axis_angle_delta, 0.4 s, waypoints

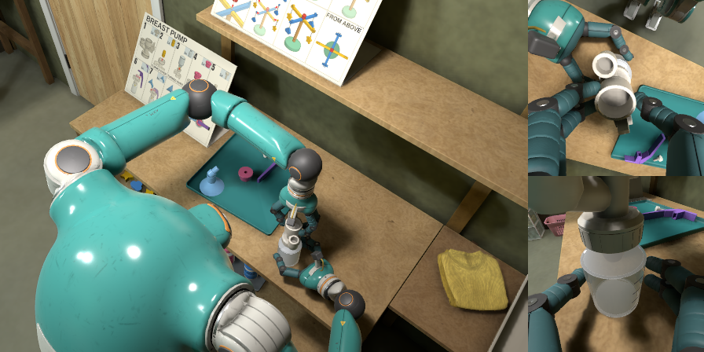R 362 -108 44, 28 91 -31, 96 -29 0, 66, tips 0 -42 145, 12 41 147, -12 41 146. L 363 -101 164, -1 -1 -100, -33 94 0, 35, tips 0 27 145, 12 -25 146, -12 -25 146. Base. Camera -212 -392 1176, 51 35 -79, 62 -78 6

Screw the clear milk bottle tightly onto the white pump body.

right position: 0.0 0.0 0.0; gripper: 7.1; thumb: 0.0 -0.3 0.0; index: 0.0 0.2 0.0; middle: 0.0 0.2 0.0
left position: 0.0 -0.1 0.2; rotation: 0.01 0.00 1.00 48.7; gripper: 2.0; thumb: 0.0 -2.3 -0.7; index: 0.0 1.9 -0.7; middle: 0.0 1.8 -0.6
base: 0.0 0.0 0.0
